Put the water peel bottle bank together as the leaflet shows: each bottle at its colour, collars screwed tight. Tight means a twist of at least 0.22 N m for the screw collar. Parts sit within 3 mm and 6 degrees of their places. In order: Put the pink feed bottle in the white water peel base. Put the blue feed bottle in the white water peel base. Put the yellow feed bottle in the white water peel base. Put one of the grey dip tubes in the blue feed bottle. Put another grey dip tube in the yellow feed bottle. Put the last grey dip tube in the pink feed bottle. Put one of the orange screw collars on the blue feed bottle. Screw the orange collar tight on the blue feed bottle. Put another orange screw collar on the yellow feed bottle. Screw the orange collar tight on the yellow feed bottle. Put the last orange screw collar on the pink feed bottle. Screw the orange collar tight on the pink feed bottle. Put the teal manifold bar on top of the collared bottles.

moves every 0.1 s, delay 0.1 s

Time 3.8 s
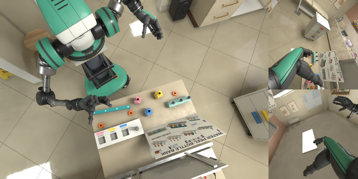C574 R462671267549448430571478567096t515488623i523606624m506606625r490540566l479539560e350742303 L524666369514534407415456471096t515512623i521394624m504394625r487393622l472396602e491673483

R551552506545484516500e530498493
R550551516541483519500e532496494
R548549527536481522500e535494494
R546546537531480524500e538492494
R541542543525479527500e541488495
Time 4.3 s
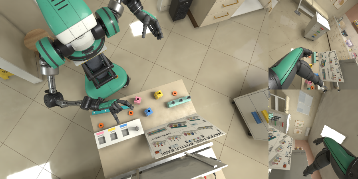C574 R489700271573522436565450557096t515488623i523606624m506606625r490540566l479539560e366741300 L524666369514534407415456471096t515512623i521394624m504394625r487393622l472396602e491673483

R533536544517478528500e541485497
R523529540509478527500e539483498
R513524533502479525500e535482500
R507520526498480522500e532482501
R502515520495481519500e528482502
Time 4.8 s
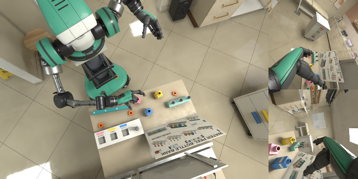C574 R503720292567569474563465569096t515488623i523606624m506606625r490540566l479539560e386734299 L524666369514534407415456471096t515512623i521394624m504394625r487393622l472396602e491673483

R499513515494482517500e525483502
R497508512493483515500e523483502
R495506509494484513500e520484503
R494505508495485511500e517486503
R494503506495487509500e514487503
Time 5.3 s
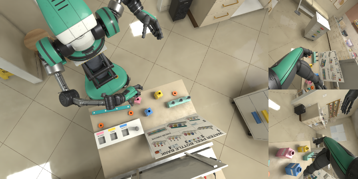C574 R502727301550585485542491590096t515488623i523606624m506606625r490540566l479539560e400724300 L524666369514534407415456471096t515512623i521394624m504394625r487393622l472396602e491673483

R494502506496489508500
R495500504497492506500
R496501503498494504500
R498500501499496503500
R499500501
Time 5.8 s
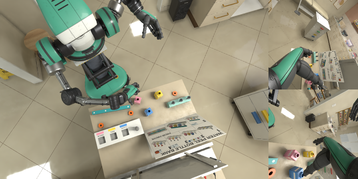C574 R499728304543589488528499596096t515488623i523606624m506606625r490540566l479539560e403720301 L524666369514534407415456471096t515512623i521394624m504394625r487393622l472396602e491673483

hold
hold
hold
R498497500t500501500i500497501m500499500
R497498501t500507502i500494502m500496501r500500499l500500499
R495513501t500502501i500495501m500498500r500501500
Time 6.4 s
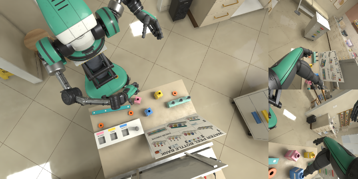C574 R499728304542590489527500596096t515488623i523605624m506606625r490540566l479539560e404720301 L524666369514534407415456471096t515512623i521394624m504394625r487393622l472396602e491673483

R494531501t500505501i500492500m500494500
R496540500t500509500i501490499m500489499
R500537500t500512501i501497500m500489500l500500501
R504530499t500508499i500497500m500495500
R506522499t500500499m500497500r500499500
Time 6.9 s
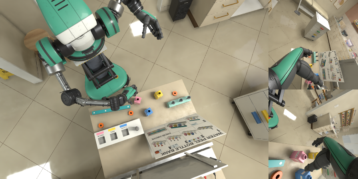C574 R497741304542590489527500596078t515500625i524592625m506594625r490541566l478539559e400728302 L524666369514534407415456471096t515512623i521394624m504394625r487393622l472396602e492673483

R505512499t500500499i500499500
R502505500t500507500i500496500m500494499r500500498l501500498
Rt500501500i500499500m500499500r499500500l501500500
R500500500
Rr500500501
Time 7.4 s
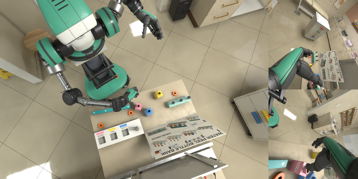C574 R499748304542590489527500596068t515506624i524589626m506588625r490540565l479539559e400730303 L524666369514534407415456471096t515512623i521394624m504394625r487393622l472396602e492673483

hold
hold
R499490494499498499500
R499482485499496499500
R499489470500494499500
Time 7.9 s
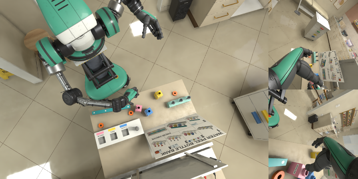C574 R499745302543589488525500597072t515503624i524590626m506590625r490540566l479539560e400729303 L524666369514534407415456471096t515512623i521394624m504394625r487393622l472396602e492673483

R501506460500494500500
R504518467500496500500
R508520483
R507515495
R504507499
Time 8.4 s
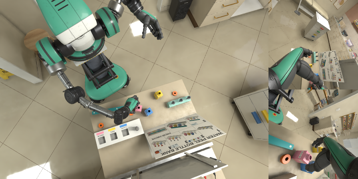C574 R501750289544589492518499598072t515503624i524590626m506590625r490540566l479539560e407722304 L524666368514534407415456471096t515512623i521394624m504394625r487393622l472396602e492673483

hold
R500500499
hold
hold
hold
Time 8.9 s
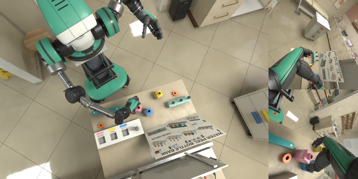C574 R501751289544589492518500598072t515503624i524590626m506590625r490540566l479539560e408722305 L524666369514534407415456471096t515512623i521394624m504394625r487393622l472396602e491673483

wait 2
R504510500t500502500m500499500
R509520499t500508500i500497500m500496500r500500498l500500499
R513525499500501500500t500501500i500501500m501500500r500500499l500500499
R512522499t500509500i500495500m500495500r500500499
R507514499t500499500i500498500m500499500r500500501l500500501
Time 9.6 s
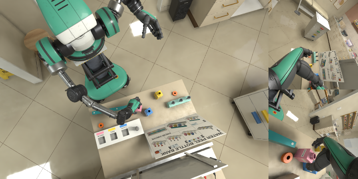C574 R505758288544589492519500598066t515508624i524589626m506588625r490540565l479539559e411722307 L524666369514534407415456471096t515512623i521394624m504394625r487393622l472396602e492673483

hold
R500500500
Rt500502500i500498500m500497500
Rt500509500i500492500m500491500
Rt500511500i500489500m500488500
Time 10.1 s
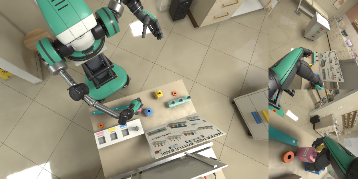C574 R506761288544589491519500598064t515508624i524586626m506586625r490540566l479539560e413722309 L524666369514534407415456471096t515512623i521394624m504394625r487393622l472396602e492673483

Rt500511500i500489500m500488500
Rt500510500i500489500m500493500
Rt500499500i500494500m501500500
Rt500504499i500497499m500497499l500500499
Rt501518496i499492498m500491497r500500498l500500498
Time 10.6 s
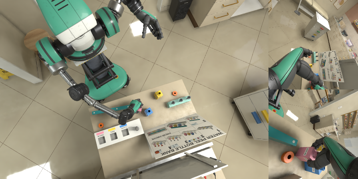C574 R506761288544589491519500598041t515517625i524573626m506574626r490540566l479539560e413722309 L524666369514534407415456471096t515512623i521394624m504394625r487393622l472396602e491673483

Rt503531491i498487496m499486495r500500497l501500497
Rt503533490i498485496m499485495r500500497
R500497500t503533490i498483496m499483495r500500497l501501497
R500488500r500500497
R500477500r500500497l501500498
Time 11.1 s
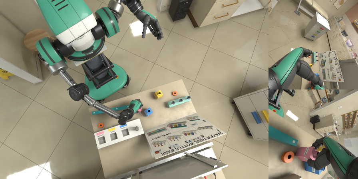C574 R506761288544589491519500598038t515520624i523573625m506573625r490540563l479539556e413722309 L524666369514534407415456471096t515512623i521394624m504394625r487393622l472396602e492673483

R500467500t502531491i499484496m500484495r500500497l500500498
R500465501t502529492i499485496m500486495l500500498
R499476501t502527493i499486497r500501497l500500498
Rt502526493i499487497m500487496l500501498
Rt502525494m500488496
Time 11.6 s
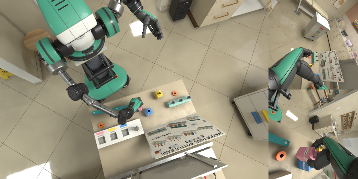C574 R506748288544589491519500598038t515519624i524572625m506572625r490540558l479540553e414717308 L524666369514534407415456471096t515512623i521394624m504394625r487393622l472396602e491673483

Rt501524494i499488497r499501499
R499498499l500501499
R493493494500502500500t501523494r500501499
R486487488499506501500t502524494r500502499
R478487482499511502500t502525493e474506483
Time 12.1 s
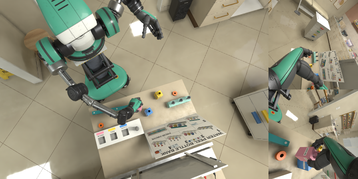C574 R505746287544589491520500598038t515519624i524572625m507572625r490542556l478542551e413717307 L524666369514534407415456471096t515512623i521394624m504394625r487393622l472396602e492673483

R474489478500516502500t502526493i498487497m499487496e468508482 L499499500
R468492472501518502500t502527493e465509482
R465491468500518502500
R462492466500518503500
R461491465500518503500
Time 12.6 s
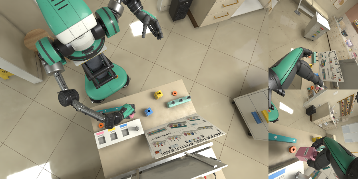C574 R491741274537591479545502589038t515519624i523572625m506572625r490543556l478542551e397721298 L524666369514534407415456471096t515512623i521394624m504394625r487393622l472396602e492673483

R461493465500518503500
R461495466500518503500
R462497466499519503500
R463498466499519503500
R464499466499518503500e473496495
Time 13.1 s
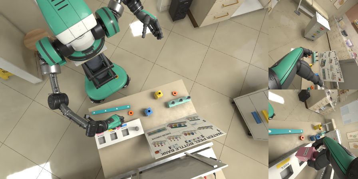C574 R471738256524592469571505570038t515519624i523572625m506572625r490543556l478542551e381722294 L524666369514534407415456471096t515512623i521394624m504394625r487393622l472396602e492673483

R465500467500518503500
R467501469500518503500
R469503472499518502500
R472505474499516502500
R476509478500512502500
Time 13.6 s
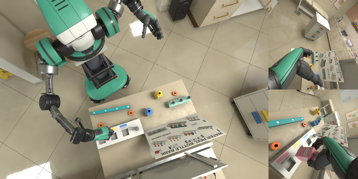C574 R453739239508593463590510544038t515519624i523572625m506572625r490543556l478542551e369721292 L524666369514534407415456471096t515512623i521394624m504394625r487393622l472396602e492673483

R484515484500507501500
R491520491
R496515497
R498507499
R500501500
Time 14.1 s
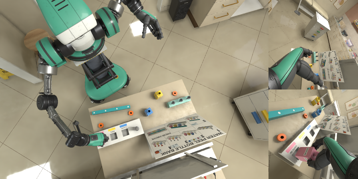C574 R445746232502593463594511533038t515519624i523572625m506572625r490543556l478542551e365723293 L524666369514534407415456471096t515512623i521394624m504394625r487393622l472396602e492673483

hold
hold
hold
R499503501499501500500
R499506502499502500500
R499507502
